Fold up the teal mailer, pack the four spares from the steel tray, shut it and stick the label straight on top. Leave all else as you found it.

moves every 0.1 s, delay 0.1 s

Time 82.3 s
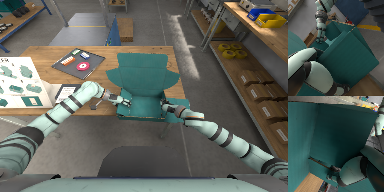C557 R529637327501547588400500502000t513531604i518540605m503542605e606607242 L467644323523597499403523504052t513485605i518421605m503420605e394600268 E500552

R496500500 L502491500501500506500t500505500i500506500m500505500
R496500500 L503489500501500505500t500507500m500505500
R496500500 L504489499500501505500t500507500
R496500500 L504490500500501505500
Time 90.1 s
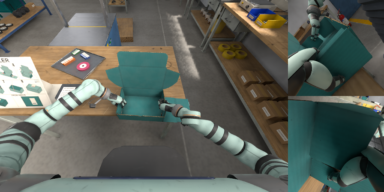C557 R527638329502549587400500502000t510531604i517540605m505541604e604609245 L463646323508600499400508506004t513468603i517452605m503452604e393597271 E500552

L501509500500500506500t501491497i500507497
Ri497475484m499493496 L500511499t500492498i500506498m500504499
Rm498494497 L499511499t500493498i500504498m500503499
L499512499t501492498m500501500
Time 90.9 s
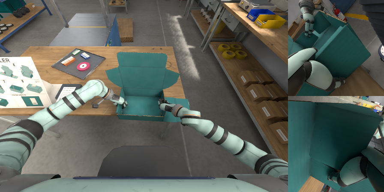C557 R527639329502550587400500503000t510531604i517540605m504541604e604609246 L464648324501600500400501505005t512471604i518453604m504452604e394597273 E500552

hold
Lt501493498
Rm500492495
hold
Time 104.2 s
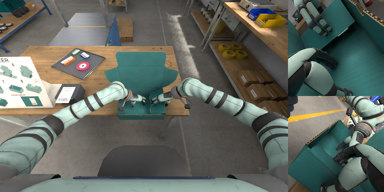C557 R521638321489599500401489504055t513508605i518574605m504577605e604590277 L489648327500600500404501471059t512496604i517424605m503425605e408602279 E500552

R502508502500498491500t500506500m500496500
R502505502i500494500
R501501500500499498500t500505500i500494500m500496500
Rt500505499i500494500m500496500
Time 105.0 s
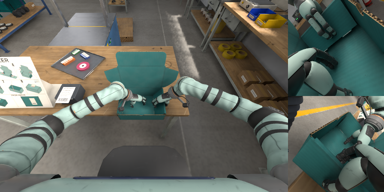C557 R523641322500600500400500501040t513516604i518568605m504569605e602589279 L489648327500600500404501471059t512496604i517424605m503425605e408602279 E500552

Rt500508499i499493500m500497500
Rt500509499i499492500m500497500
Rt500511498i500491499m500496500
R500502499t500513498i500491499m500496500
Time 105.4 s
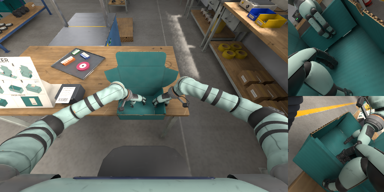C557 R523641322500600500400500501035t513517604i517564606m504566605e602588279 L489648327500600500404501471059t512496604i517424605m503425605e408602279 E500552

R501504499t500514497i500491498m500496499
R502505499t501515496i500491498m500496499
R502506499t501516496i500491498m500496499
R501506500t501515496i500492498
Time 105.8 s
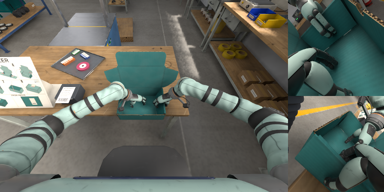C557 R524643322500600500400500501024t513522603i518558604m504561604e602589278 L489648327500600500404501471059t512496604i517424605m503425605e408602279 E500552

R501506500t501515496i499491498m500497499
Rt501515496i499490498m500497500
R501505499t501516496i499489498
Rt502517495
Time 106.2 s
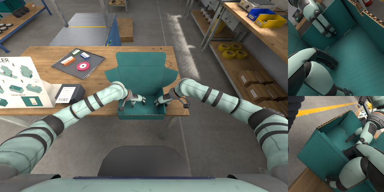C557 R524644322499600500400499501023t513524603i517559605m504560604e602590278 L489648327500600501404501471059t512496604i517424605m503424605e408602279 E500552

Rt502517495i500487497m500496499
Rt502518494
R501505500500500501500t502519493i500486496m500495498
R502504500500500502500t502520493i500485496
R502504499500500502500t502521493m500495499
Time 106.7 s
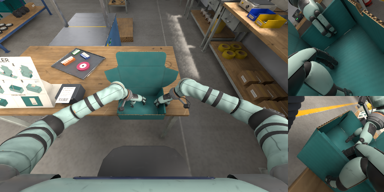C557 R525644322498600500400498501022t513525603i518558605m504559604e603590278 L489648327500600500404501471059t512496604i517424605m503425605e408602279 E500552

R502504499500500502500i499484496m500494499
R502503499500500502500t502521492i499484495m500494498
R503503499500500502500t502522492i499482495m500493498
R503503499500500502500
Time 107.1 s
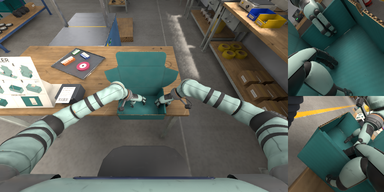C557 R525644322494600500400494501020t513526603i518559605m504560604e604591276 L489648327501600500404501471059t512496604i517424605m503425605e408602279 E500552

R503503499499500502500t503522491i499480494m500492497
R503503499499500502500
R503502499500500502500t503523490i499478492m500490496
R504502499501500502500
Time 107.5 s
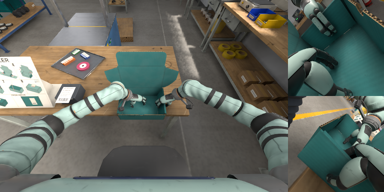C557 R526644322490599500401490501019t513528603i518559605m503560605e605591274 L489648327501600500404501471059t512496604i517424605m503424605e408602279 E500552

R504502499500500502500t503523489i498477491m500489496
Rt503525489i498475491m501487496
hold
Rt504523489i500478491m500490496
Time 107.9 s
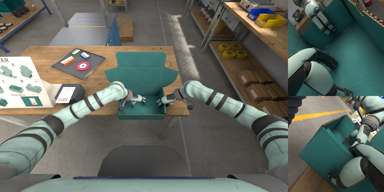C557 R527644322488599500401488501004t513535601i516550603m504552602e605592273 L489648327500600500404501471059t512497604i517424605m503425605e408602279 E500552

Rt503522489i500481492m500494499
hold
hold
Rt502524487i496481491m500494497
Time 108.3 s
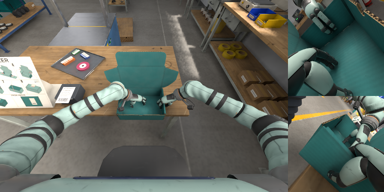C557 R527644322488599500401488502003t514534602i520550604m504551603e605592273 L489648327501600500404501471059t512497604i517424605m503425605e408602279 E500552

Rt502525487i496479490m500491496
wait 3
R499504499500500496500t502519491i497483492m500493497
R498508499500500492500t501513495i497487495m500496498
R498511499500500492500t500509497i498489496m500497499
R498514500500500493500i500491498m500499501
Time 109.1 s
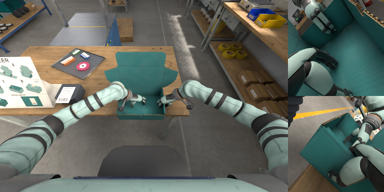C557 R526645322494600500400494502004t513533602i517550604m504551603e604591276 L489648327500600501404501471059t511497604i517424605m503425605e408602279 E500552

R499513500t501509497i500493498m500500501
R500509499500500498500t501508498i500495499
R500511499t500507498
R500512499t500506498i500496498m500501500
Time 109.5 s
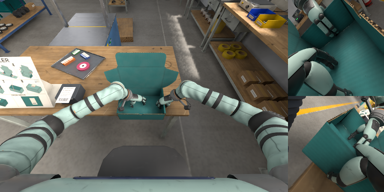C557 R526647322499600501400499502006t513532603i518549605m504551604e603591277 L489648327500600501404501471059t511497604i517424605m503425605e408602279 E500552

R501511499
Rt501506498i500497499
hold
Rt501505498
hold
hold
Rt500505499i500497499
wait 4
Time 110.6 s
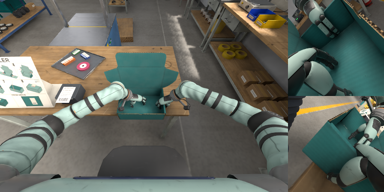C557 R526648323499600501400499502007t513531604i518549604m504552604e603591277 L489648328500600501404501471059t511496604i517424605m503425605e408602279 E500552

R501508499t500503499i500499499 L500499501505504501500
R501506499t500500499i500500501 L502494504510509502500
R501503499t500499500i500501500m500501500 L504491508511511502500
R501501499t500498500i500502500m500502500 L506492511512511502500t500501500
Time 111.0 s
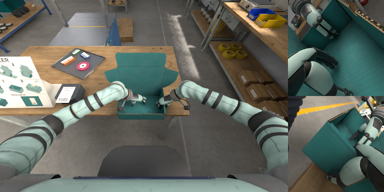C557 R526647322499600500400499502009t513530603i518550605m504552604e603591276 L490646329499599512402501482060t512497604i517424605m504424606e408601280 E500552

R501498499t500498500m500503500 L506495512512510503500
R501496499t500497500i500503500m500504500 L506497512512510503500
R500494499t500490501i500509501m500509501 L506498513512510502500
R500491499t500484501i500515501m500514501 L506499512512510502500
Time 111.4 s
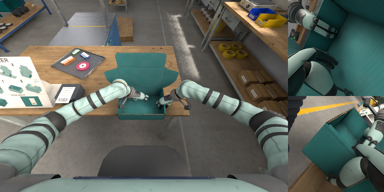C558 R526646321500600500400500502018t513525604i518554605m504557604e603590276 L493645335499595530400499498061t512498604i517424605m504424606e411600282 E500552

R500491499t500481501i500518500m500518501 L505500512513510502500
R500490499t500483500i500516500m500516501 L505501512512510502500
R499483499t500488500m500509500 L503500515507506501500
R500474500i500505500m500503500 L501499519
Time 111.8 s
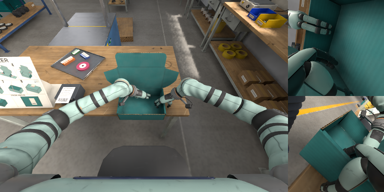C558 R526641322500600500400500502058t513505605i518574606m504576606e605587277 L495646342501589545401496511061t512498604i517424605m504424606e413599284 E500552

R505463507500505502500 L500499523
R511456513500510504500 L500499526
R524460515501511504500 L500499527
R536468514501511505500 L500498527m500499500
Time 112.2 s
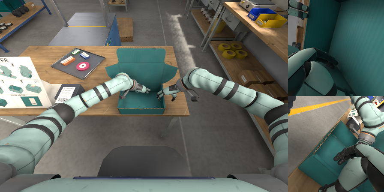C558 R532624326496600502401496514062t513502605i518576605m504577605e612578276 L495646354502589545401496511061t513498604i517424605m504424606e419596289 E500552

R545481511501511505500 L500498527
R551493508501511504500 L500499527
R552502505501511504500 L500498528
R552508503501511504500 L499498528
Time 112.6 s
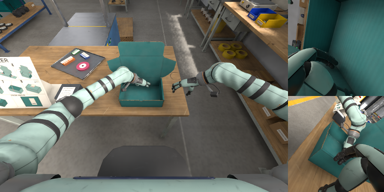C558 R553620331489599505405488530062t513502605i518576605m504577605e621572264 L495646367502589545401496511061t513498604i517424605m504423606e429592295 E500552

R552512501501511504500 L499498528
R547513500501511504500 L499498525
R528508499 L500498514
R508503499500502500500
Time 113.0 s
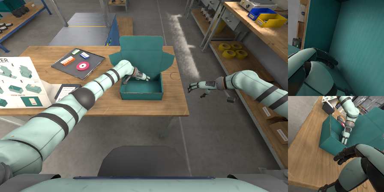C558 R572625331484598508411482543062t513502605i518576605m504577605e625572253 L495646377502590545401497511061t513498604i517424605m504423606e441586299 E500552

hold
L497499499
hold
hold
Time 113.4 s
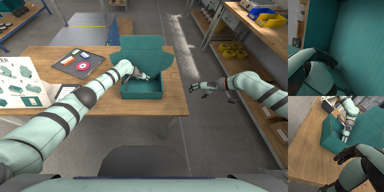C558 R572625331484598508412483543062t513502605i518576605m504577605e626572253 L495646378502589545401496511061t513498604i517424605m504423606e441586299 E500552

hold
hold
hold
R498498498 L498498497
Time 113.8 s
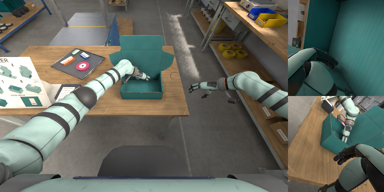C558 R572625331484598508412483543062t513502605i518576605m504577605e626572253 L495646378501589545401496511061t513498604i517424605m504423606e441586299 E500552

hold
hold
hold
R519505490499505500500t500494500i500507500m500506500 L499493494
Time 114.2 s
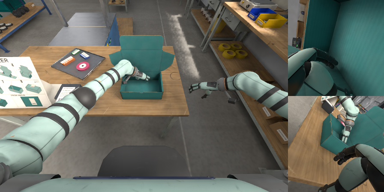C558 R572625331484598508412483543062t513502605i518576605m504577605e626572253 L495646377501589545401496511061t513498604i517424605m504423606e441586299 E500552

R539512481499509499500t500489499i500512499m500512500 L499488489
R545513475499510499500t500489499i500511499m500512500 L498483485499499499500
R544513472498511499500 L495479484498497498500
R541512470498511498500 L490476481497495497500
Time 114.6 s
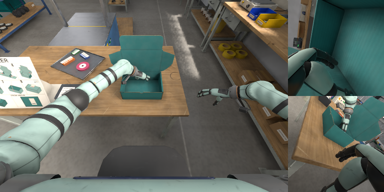C558 R591631321486599508419484557081t513491603i518589604m504589606e630568239 L494639372501590544400497508061t513498604i517424605m504423606e429588298 E500552

R539511468498511498500 L486474479495494496500
R537510465498511498500e504484470 L482476478494493495500
R535509461498510498500e503482470 L478478478494493495500
R533506458498510499500 L475480477494493496500
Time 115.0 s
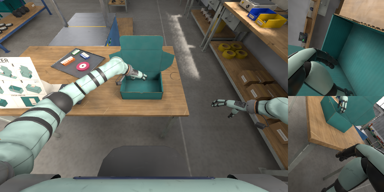C558 R608636306490599507429488570081t513490603i518588605m504590606e632560224 L487629363502593538400504498061t512498604i517424605m504423606e414587294 E500552

R530505457498511499500e497492461 L474482477494493495500
R527503455498511498500e494495457 L473483478495493495500
R525501452498511498500 L472485478495494495500
R521498451498511499500e487499453 L470487478494494495500
